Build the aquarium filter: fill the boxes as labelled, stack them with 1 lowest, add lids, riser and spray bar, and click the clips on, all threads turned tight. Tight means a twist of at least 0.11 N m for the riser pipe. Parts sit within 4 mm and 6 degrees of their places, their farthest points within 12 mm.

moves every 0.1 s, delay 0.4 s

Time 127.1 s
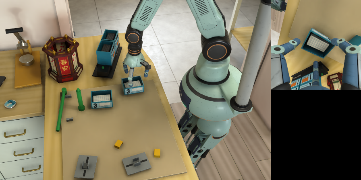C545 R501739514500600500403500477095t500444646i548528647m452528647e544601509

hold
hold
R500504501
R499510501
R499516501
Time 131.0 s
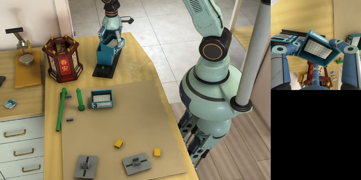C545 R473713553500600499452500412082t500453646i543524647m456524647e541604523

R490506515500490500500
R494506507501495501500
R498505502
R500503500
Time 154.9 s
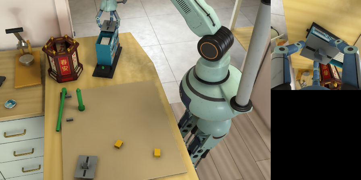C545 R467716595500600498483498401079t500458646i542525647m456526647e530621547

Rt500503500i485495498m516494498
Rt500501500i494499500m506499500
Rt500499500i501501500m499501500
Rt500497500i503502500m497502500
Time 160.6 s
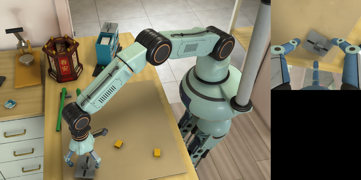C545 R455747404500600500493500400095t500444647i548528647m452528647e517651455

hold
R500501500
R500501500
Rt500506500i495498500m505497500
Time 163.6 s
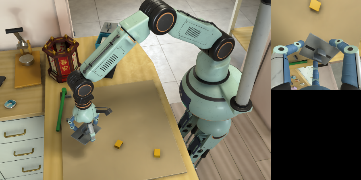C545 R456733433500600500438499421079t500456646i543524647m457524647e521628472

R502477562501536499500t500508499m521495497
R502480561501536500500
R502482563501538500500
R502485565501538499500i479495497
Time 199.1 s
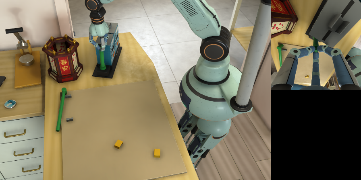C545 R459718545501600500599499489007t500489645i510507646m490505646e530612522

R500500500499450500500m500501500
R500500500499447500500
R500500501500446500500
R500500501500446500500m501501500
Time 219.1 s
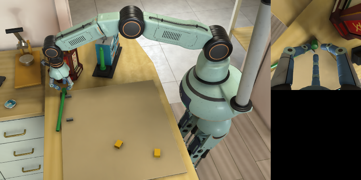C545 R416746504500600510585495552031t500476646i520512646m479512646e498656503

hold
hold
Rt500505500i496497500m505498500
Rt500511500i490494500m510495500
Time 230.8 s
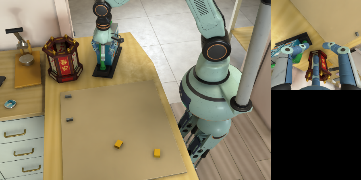C545 R466710517494600504415497447044t500470647i526515647m474515647e543601509

R514524438499488498500
R514525438499489498500
R513524439499489499500
R512523442498489499500
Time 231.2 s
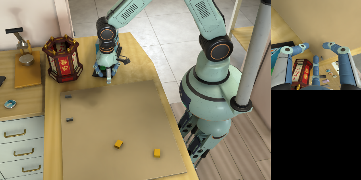C545 R472721490496600503425499434044t500470647i526515647m474515647e541603499

R512522445498489499500
R511520449499490499500
R509519454499492499500
R508519459499493499500
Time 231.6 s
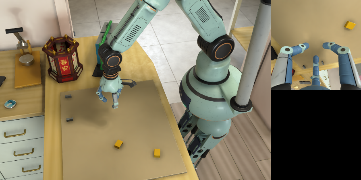C545 R478731462497600502438500421044t500470647i526515647m474515647e536608487

R508519464499493499500
R505516476499495499500
R503512487
R501506496499499500500
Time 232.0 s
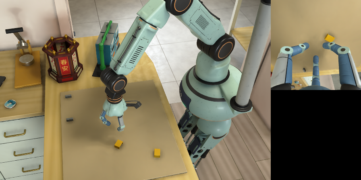C545 R483740440499600501450501413044t500470647i526515647m474515647e533615474

hold
hold
R500500500
hold
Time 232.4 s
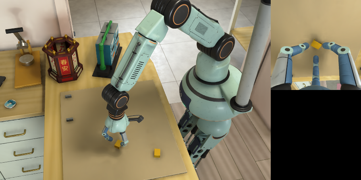C545 R486747428500600501457501410044t500470647i526515647m474515647e531621466

hold
R500504500500501500500
R500508501500502500500
R500512501500502500500
R500515500500502500500
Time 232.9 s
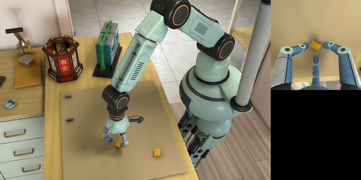C545 R486748428500600500457500410044t500470647i526515647m474515647e530622466

R500513500
R500508500
R500504500
hold
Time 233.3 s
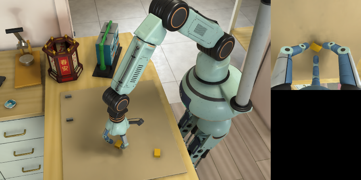C545 R486752428500600500455500411044t500470647i526515647m474515647e529623465

hold
Rt500506500i494497500m505497500
Rt500512500i489494500m511494500
Rt500512500i489494500m510494500
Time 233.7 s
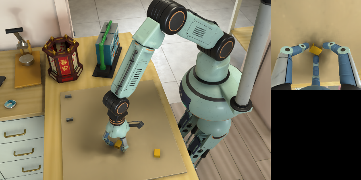C545 R486755428500600500454500411044t500470647i526515647m474515647e528626464

Rt500504499i495497498m506497498
Rt500507496i490494494m511494494
Rt500512494i484491491m516491491
hold
hold
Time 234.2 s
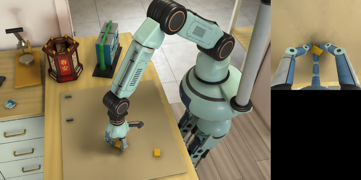C545 R486755428500600500454500411026t500480647i519511648m481511648e528626464

R500494501t500506497i485495493m517493492
R499487504500501500500i484496493m517495492
R498477513500503500500
R496469524500506500500
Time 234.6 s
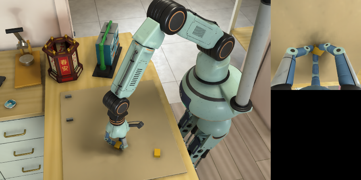C545 R486755428500600500454500411019t500485644i517507645m482508646e528626464

R494464537500510500500i483497493
R493462547500513500500m518496492
R492462552500514500500
R491464553501514500500t500504498i483496492
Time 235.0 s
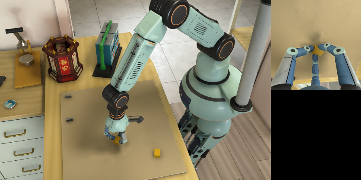C545 R485748432500600500452500412019t500485644i517507645m483508646e530622467

R491466553501514499500
R491466554501514499500i482496491m518496491
R491467556501515500500
R491469557501515500500t500503499i482497492
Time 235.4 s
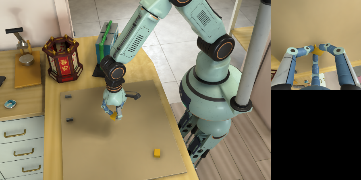C545 R482731453499600499436499423019t500486644i517508646m483508646e536610481

R490472558501515500500m518496492
R490475559501515500500m518497492
R490478561501516500500i482498492
R490482562501517500500
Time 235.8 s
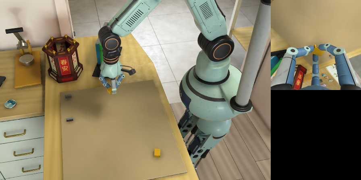C545 R478717477500600499421499439019t500485644i517508645m483508646e543602495

R489487563501517500500
R489490563501516500500t500502499
R489494563501516500500
R490498562501516500500m519497491
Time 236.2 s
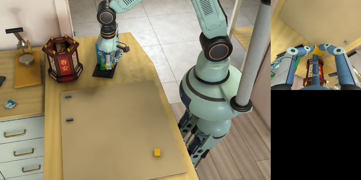C545 R474706503500600499408500460019t500485644i517508645m483509646e548599504

R491500555501515500500i482498492
R492501548501513500500t500502499
R492501542501511500500
R493501539501510500500t500501499
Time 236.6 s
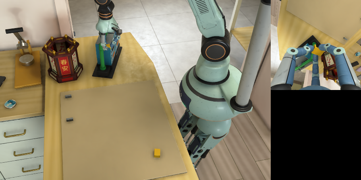C545 R470702531500600499401500484019t500485644i517508645m483509646e546600513

R494503538501510500500m519498491
R495505535500509500500i482499492
R496506525500507500500t500501500
R497507514501504500500
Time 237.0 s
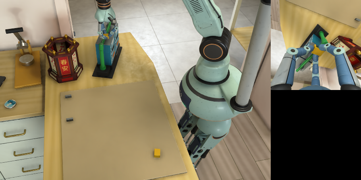C545 R467702551500600499400500503019t500485644i517508645m483509646e541604521

R499507506m520498491
R500505502
R500503500
hold
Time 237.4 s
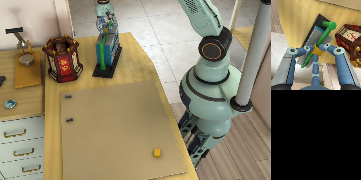C545 R465704564500600499401500515020t500485644i517509645m483509646e536608528

hold
hold
hold
R501502500498500503500
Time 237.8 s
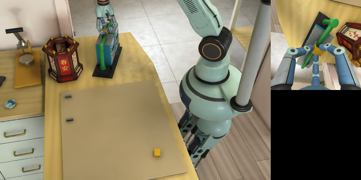C545 R464706565500600500401500515020t500485644i517509645m483509646e535609529

R501504500496501505500
R501507500496502506500
R501510500496501506500
R500508500
R500506500499500502500
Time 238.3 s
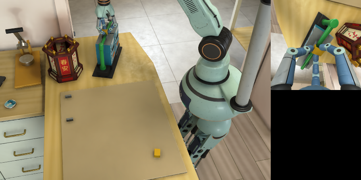C545 R465707565497600498401498516020t500485644i517509645m483509646e536609529

hold
R500503499
hold
hold
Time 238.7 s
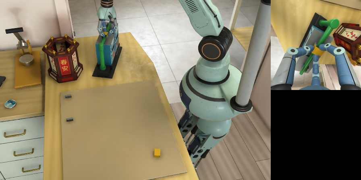C545 R465710565491599494402492517020t500485644i517509646m483509645e537609531

R500500500500500500500m518498492
hold
hold
hold
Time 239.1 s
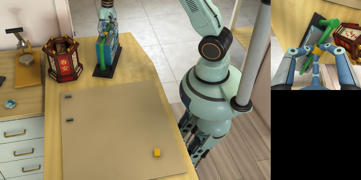C545 R465710565490599494402491517020t500485644i518509646m484509645e537608531

Rt500501500i489497495m511497496
Rt500501500i498500499m502500499
Rt500498500i501501500m499501500
Rt500496500i503502500m497502500
Rt500492500i504503500m495503500
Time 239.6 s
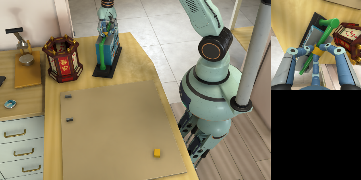C545 R465710565490599494402491517020t500485644i518509646m483509645e537608531

Rt500492501i504504500m494504501
Rt500494502i502503501m493505502
Rt500496501m493505502
Rt500498501m494505502
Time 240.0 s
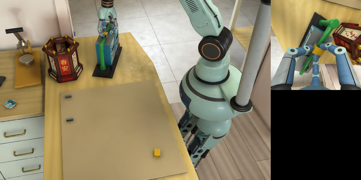C545 R465710565490599494402491517024t500483645i520510646m482510645e537608531

Rm494504502
hold
Rt500499500
Rm499500501
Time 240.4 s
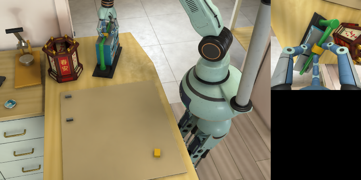C545 R465710565490599494402491517036t500475646i524513647m477513646e537608531

R500499500m500499500
R500495499m502498500
R499493499500500498500t500505500i495497500m506496499
R498493499501500496500m506496499
R495496500503500495500i495497500m506496499
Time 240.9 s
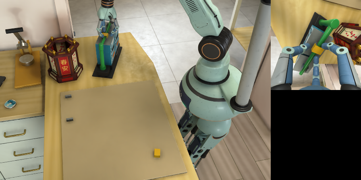C545 R465710565490599494402491517042t500473646i523514647m472517648e537608531

R494498500504500494500t500505500i495497499m505497499
R495500500504500494500i495497500m505497500
Rt500505500i495497500m504497500
R500500500501500499500t500505500i496498500m504498500
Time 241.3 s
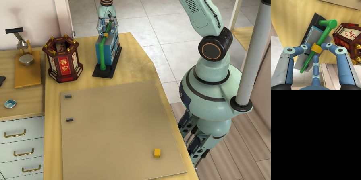C545 R464708565493600494402494517034t500476646i520512647m476514647e537608530

Rt500505500i495497500m505497500
R500500500t500505500i495497500
Rt500505500m504497500
Rt500504500i497498500m505497500
